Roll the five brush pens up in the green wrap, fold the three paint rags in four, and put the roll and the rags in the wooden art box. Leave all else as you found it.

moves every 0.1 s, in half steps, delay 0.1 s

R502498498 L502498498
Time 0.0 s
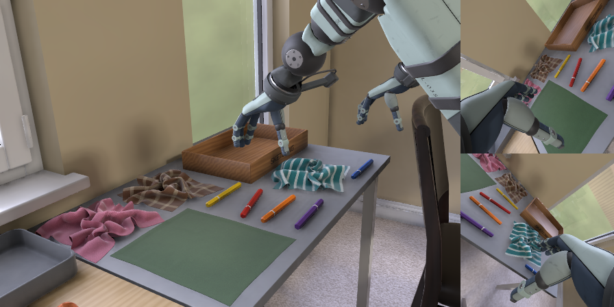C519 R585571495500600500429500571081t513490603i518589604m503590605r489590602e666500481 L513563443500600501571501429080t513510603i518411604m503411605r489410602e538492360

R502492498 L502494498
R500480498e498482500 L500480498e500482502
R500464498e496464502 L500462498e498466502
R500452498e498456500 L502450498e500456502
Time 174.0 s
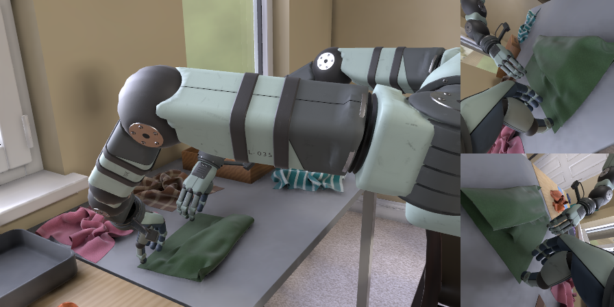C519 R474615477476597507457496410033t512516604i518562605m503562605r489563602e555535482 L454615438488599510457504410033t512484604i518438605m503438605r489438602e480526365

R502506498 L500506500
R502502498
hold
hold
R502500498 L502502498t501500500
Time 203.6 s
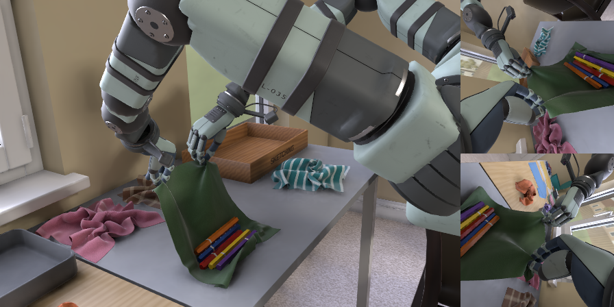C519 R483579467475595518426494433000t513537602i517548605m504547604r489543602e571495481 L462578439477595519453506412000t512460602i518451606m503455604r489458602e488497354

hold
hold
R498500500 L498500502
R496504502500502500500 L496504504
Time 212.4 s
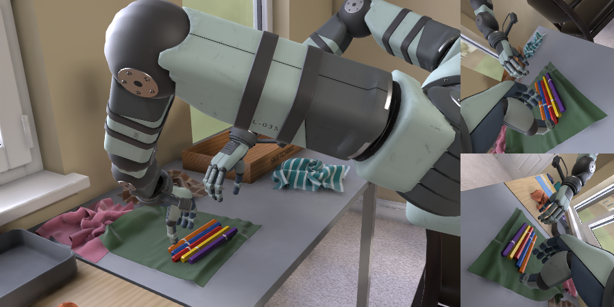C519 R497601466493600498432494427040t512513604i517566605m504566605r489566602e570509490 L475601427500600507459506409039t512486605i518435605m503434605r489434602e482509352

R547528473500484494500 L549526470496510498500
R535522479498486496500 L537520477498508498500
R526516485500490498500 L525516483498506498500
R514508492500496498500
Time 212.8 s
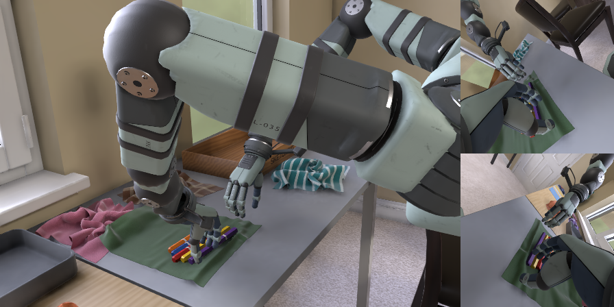C519 R506607461497600497440496420040t512513604i517566605m504566605r489566602e570510490 L484606422502600504453505412039t512486605i518435605m503434605r489434602e482509351

L504502498
R502498500
hold
hold
Rt500498501i500503501m500501501r500500499
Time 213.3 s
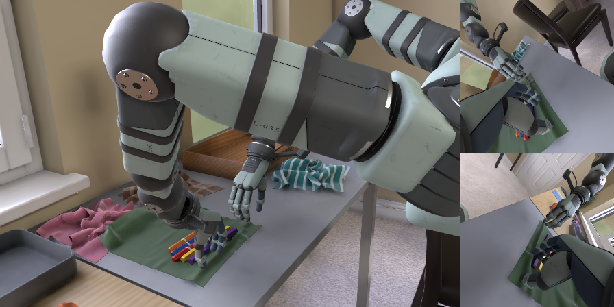C519 R507608460498600497441496419040t512513604i517566605m504566605r489566602e570510490 L485608421502600504452504412039t512486605i518435605m503434605r489434602e482510352

Rt500491501i501511501m500507501r500488495
Rt500483500i502516500m501515501r501474482
Rt500480498i502519498m502520499r502471466
Rt500485498m502517499r502481463
Rm501510499r501494473
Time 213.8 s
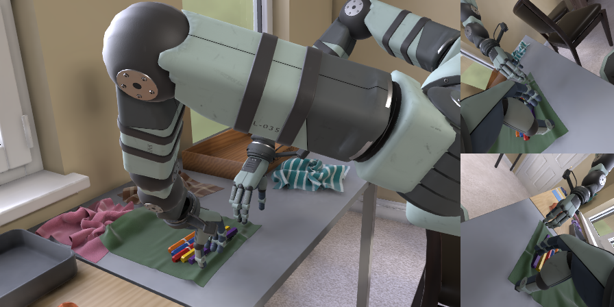C519 R507608460498600497441496419070t512498605i519582606m504580606r490540584e570510490 L485608421502600504452504412039t512486605i518435605m503434605r489434602e482510352

Rr500499487
Ri500501500r500500494
hold
Rt500502501i500498501m500498500
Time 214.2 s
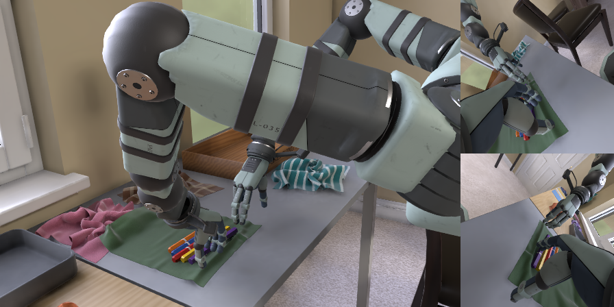C519 R507608460498600497441496419081t512490603i520589604m505589605r491534557e570510490 L485608421502600504452504412039t512486605i518435605m503434605r489434602e482510352

R500500498t500504501i500495501
R500502498500498500500t501500500i500499500m500499500 L502500500
R500502498t500502501i500498500m500497500 L500502500
R500502498t500504501i500496500m500495500 L500504502500498502500
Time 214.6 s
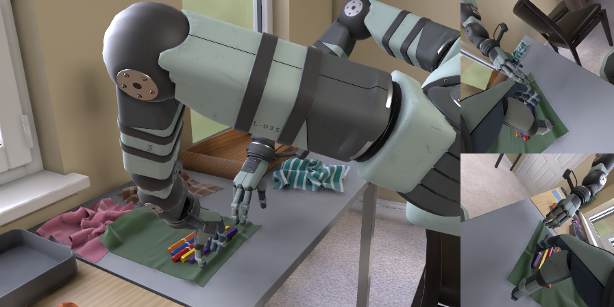C519 R507608460498600497442496419081t512492604i520585605m505588605r491534556e570510490 L485608421502600504452504412039t512486605i518435605m503434605r489434602e482510352

R500502498500498502500 L500504502
R500502496t500505500i500495500m500495500 L500504502500498500500
R500504496500498500500m500495500 L498504502
R500504496t500503500i500496500m500495500 L498504502
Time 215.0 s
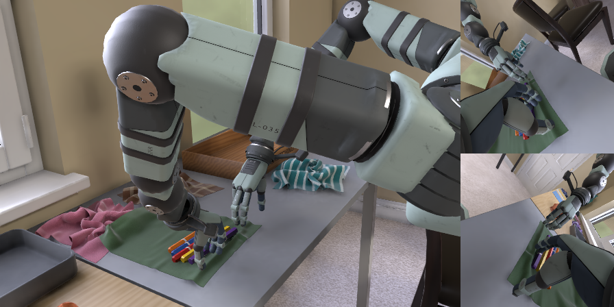C519 R507609460497600497443496418073t513496605i519581605m505583605r491534556e569511490 L485609422502600504453504412039t512486605i518435605m503434605r489434602e481511352

R500504496500498500500t500503500m500495500 L498504502500498500500
R500504498t500504500i500495500m500495500 L500504502
R500504498500498500500m500496500 L500504502
R500504496t500503500i501495500m500495500 L500504502500498500500
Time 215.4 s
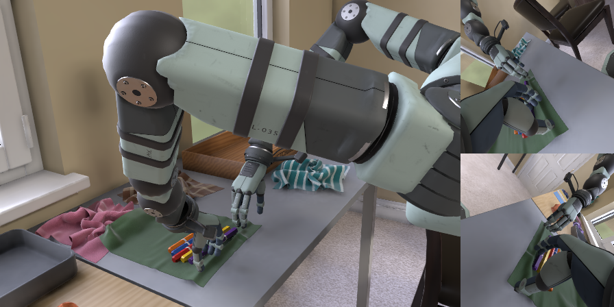C519 R506610459498600497444496417063t513501605i519576605m505576605r491534556e568512489 L484610422502600504454504411039t512486605i518435605m503434605r489434602e481512353

R500502496500498500500t500503500m500496500 L500504502
R500502498t500504500i500495500m500495500 L500504502
R500502498500498502500i500496500m500496500 L500502502
R500502498t500506500i500495500m500495500 L500502502
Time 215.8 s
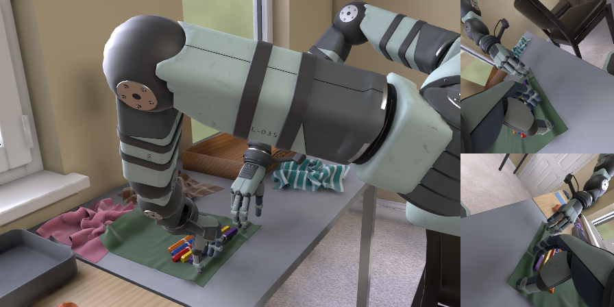C519 R506611459498600497445496417054t513505605i520571605m505571605r491534556e567513489 L484612423502600503455504411039t512486605i518435605m503434605r489434602e481513354

Rt500504500i500496500m500496500 L500500500500498500500
R502500498t500504500
Rt500504500
Rt500503500i500498500m500498500 L502500500
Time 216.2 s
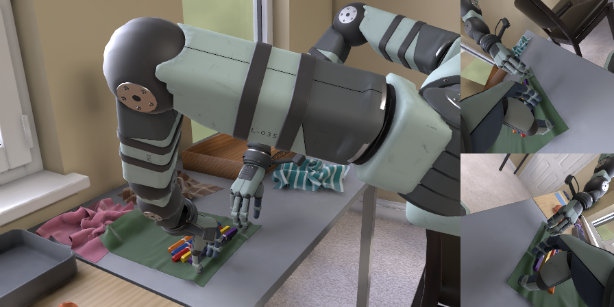C519 R505611458497600497445496416044t513509605i520566605m505566605r491534556e567513489 L483612423502600503456504410039t512486605i518435605m503434605r489434602e481513354

Rt500508499i500495500m500495499r500500498
Rt500501500i500501500m500500499r501500500
R502500500i500502500m500501500
R500504500r500500501 L502502498
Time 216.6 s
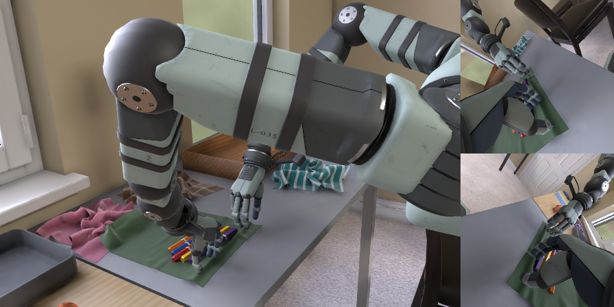C519 R506611458497600497445496416037t513515604i520564605m505564605r492534555e567513489 L483612423502600504456504410039t512486605i518435605m503434605r489434602e481513354

R500508500t500499500i500501500 L502506498
R498512500 L500510500
R498512500 L500510500
R498512500 L502510500
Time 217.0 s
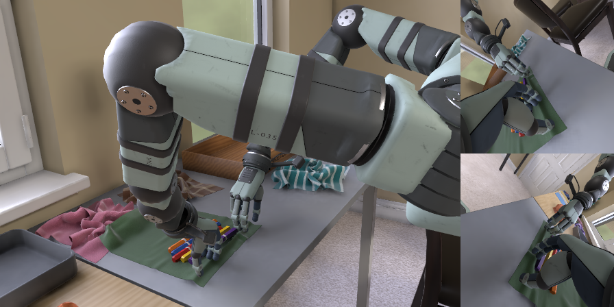C519 R505613458497600497445496416040t513513605i520566605m505565605r492534555e566515489 L483614423502600503456504410039t512486605i518435605m503434605r489434602e480514354

R500512500 L502508500
R500510500 L502506500
hold
hold
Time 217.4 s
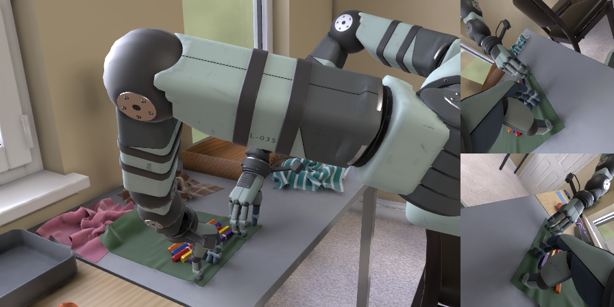C519 R504616459497600496445496416040t513513605i520566605m505565605r491534555e565517489 L483616424502600504456504410039t512486605i518435605m503434605r489434602e480516355

R502500500 L502500498
hold
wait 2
R502502498 L502500500
R502504498 L502504500
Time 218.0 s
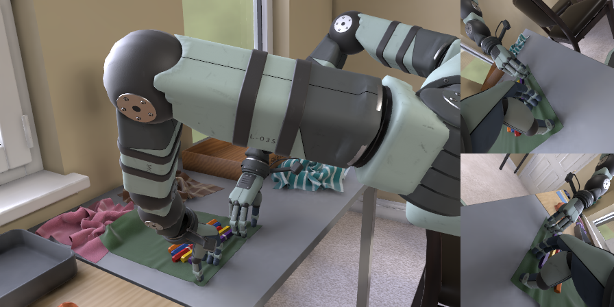C519 R504616459497600496445496416040t513513605i520566605m505565605r491534555e565517489 L483616423502600504456504410039t512486605i518435605m503434605r489434602e480516355

R502506498 L502506500
R502510500 L502508500
R502508500
L500508498
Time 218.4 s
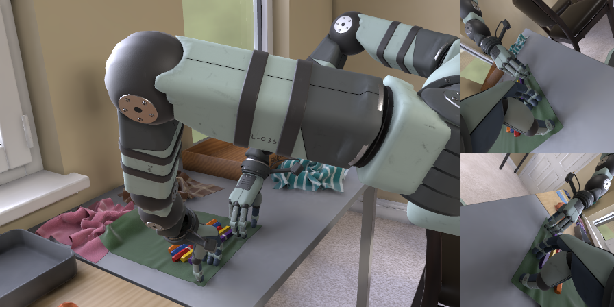C519 R504617458497600497445496416041t512512604i520566605m505565605r491534555e564518489 L483616424502600504456504410040t512487605i518435605m503434605r489434602e480516356

L500508498500500500500
Rt501501500
hold
R502508500
Rt501502500
hold
Ri500499500 Lt500499500m500501500r500501500
Rt500503500m500499500 Lt500496500i500501500r500504500
R502508498t501508499i500496499m500496499r500500499 L502506500t500492499i500504500m500502499r500506500
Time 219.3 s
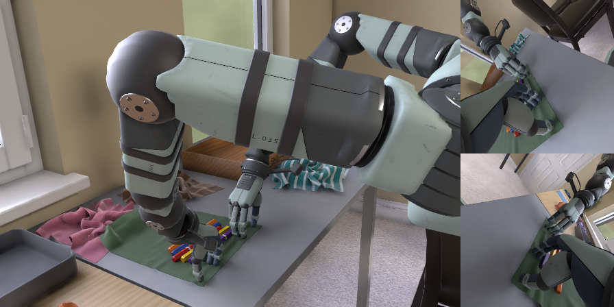C519 R504617458497600497445496416040t512512604i520565605m505565605r491534555e564518488 L483616424501600503456504410039t513487605i518435605m503435605r489435602e480516356

R500508498t501515498i499493499m500493498r500500497 Lt501486498i500507499m500504499
R500506496t502523495i499489498m500490497 L502506502t502480495i500511498m500506498
Rt502520496i499490499m500491498 L502506502t502482496i500510498m500506499r500503500
R500504496t501512497m500493499r500500498 L504504502t501489497m500505499r500504500
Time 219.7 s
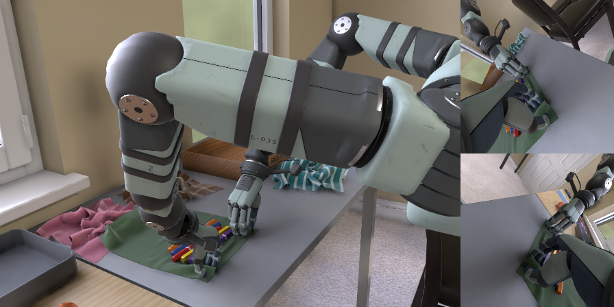C519 R504617458497600497445496416015t513529601i519557604m505557603r491534553e564518488 L483617424502600503456504410017t514472602i518443604m503440604r490440602e480517356

R502504498t500503500i500495500r500500498 L504504500t500497500m500504500r500505500
R502506500500502500500t499497502i500497500m500498501r500500498 L504504500502500500500t499503502i500502501r500504500
Rt499495502i500499500m500500501r500500499 L502506500t499504502m500502501r500504500
R502508502t499492503i500501501m500502502r500500502 L502506500t499504502r500503500
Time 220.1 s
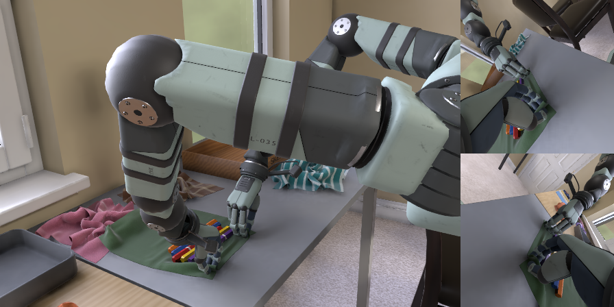C519 R503617457497600496445495417006t514534601i519553604m505552603r492534551e564519488 L484617425502600505456505411008t514467601i518447604m503444604r490445602e480517356

R502508500500500500500t499490503i501503501m500504502r500500504 L502508500t499504502r500503500
Ri501504502m500503502r500500505 Lm500501501r500503500
R502510500i501502501r500500503 L502508500500500498500t499502501
Ri500502501 Li500499501r500502500
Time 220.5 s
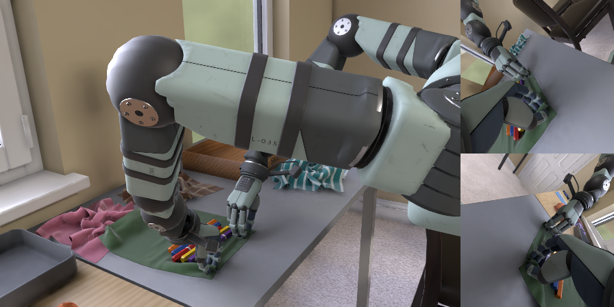C519 R503617456496600496445494417012t513530603i520554605m505555605r492534555e563519488 L484617425502600505456506411008t514469602i518448604m503446605r490449602e480518356

R502510502498500500500t500495502 L502508500t500497500i500502500m500502500
R502510502t500501500i500499500m500497499r500500499 L502508502500500500500r500501500
R502510500t500508498i500495499m500494498r500500498 Lt501492497i500506498m500504499r500501500
R502510498498500500500t501515495i499490497m500491496 L502508500502500500500t501492497i499506498m500504499r500502500
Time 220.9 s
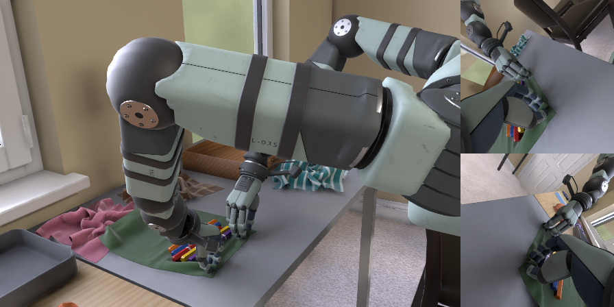C519 R503617456496600495445493417012t514530603i520554605m505554605r492534555e564519488 L484617426503600506456507411003t514466602i518450604m503448604r490451602e480518357

R502508498t501516494i499490497m500491496r500500498 Lt501491497i499506498
Rr500500498 L502506500500500498500m500502500
R502506500498502500500t501510496i499493498m499494498r500500498 L502506500500500498500t501488495i500508498m501503499r500501500
R502508498t501510496m499494498r500500498 L502506500502500500500t501487494i500509497m501503499r500501500
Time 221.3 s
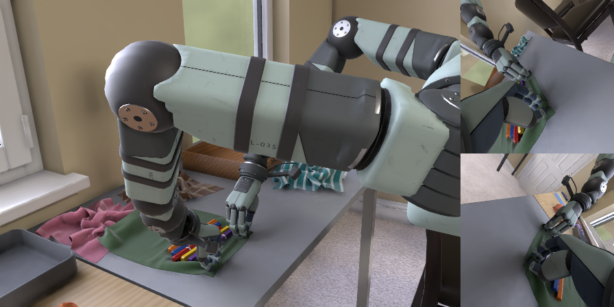C519 R502617456495600493445491417000t514538601i520549604m505548603r492534552e564520489 L485617426504600507456508411000t513464602i517451604m503452604r490452602e479519356

R502508498498500502500t501511495r500500498 L502508502502500500500m500503499
Ri499493498m500494498r500500498 Li499510497m500503499r500501500
R502508498t501512495m500494498r500500498 L504506500502500498500t502487494m500503499r500501500
R500508498498500500500i499493498r500501498
